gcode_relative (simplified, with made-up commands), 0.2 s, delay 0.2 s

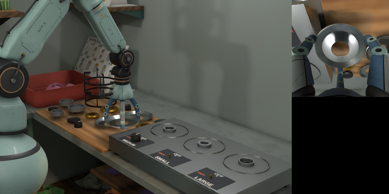R 422 -110 96, -1 0 -100, 76 65 -1, 129, tips 0 -74 148, 63 36 149, -62 35 149. Base. Camera -824 -1141 673, 77 57 -29, 59 -80 1

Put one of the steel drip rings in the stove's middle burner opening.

G91 G1 X1.0 Y-53.8 Z7.5 A0.0 B0.0 C0.0 S114.5
